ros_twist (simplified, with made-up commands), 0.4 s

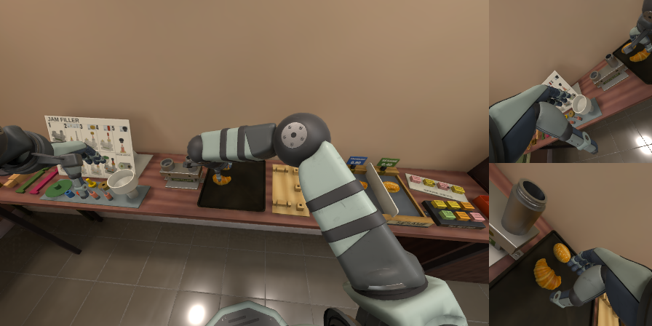R 591 -36 72, -1 0 -100, 92 -39 -1, 54, tips 13 6 105, 17 73 105, 3 73 105, -11 73 102. L 457 252 280, 0 1 -100, -100 0 0, 81, tips 13 10 103, 18 -89 104, 3 -90 105, -11 -90 102. Base. Camera 133 -17 581, 68 -16 -71, -23 -97 0

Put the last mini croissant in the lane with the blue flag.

right_twist: {linear: {x: 0.024, y: 0.029, z: -0.101}, angular: {x: -0.01, y: -0.02, z: 0.00}}
right_gripper: {position: 0.052}
right_thumb: {thumb_x: 0.000, thumb_y: 0.000, thumb_z: 0.000}
right_index: {index_x: 0.000, index_y: -0.005, index_z: 0.000}
right_middle: {middle_x: 0.000, middle_y: -0.005, middle_z: 0.000}
right_ring: {ring_x: 0.001, ring_y: -0.007, ring_z: 0.001}
left_twist: {linear: {x: 0.000, y: 0.000, z: 0.000}, angular: {x: 0.00, y: 0.00, z: 0.00}}
left_gripper: {position: 0.081}
left_thumb: {thumb_x: 0.000, thumb_y: 0.000, thumb_z: 0.000}
left_index: {index_x: 0.000, index_y: 0.000, index_z: 0.000}
left_middle: {middle_x: 0.000, middle_y: 0.000, middle_z: 0.000}
left_ring: {ring_x: 0.000, ring_y: 0.000, ring_z: 0.000}
cmd_vel: {linear: {x: 0.000, y: 0.000}, angular: {z: 0.000}}
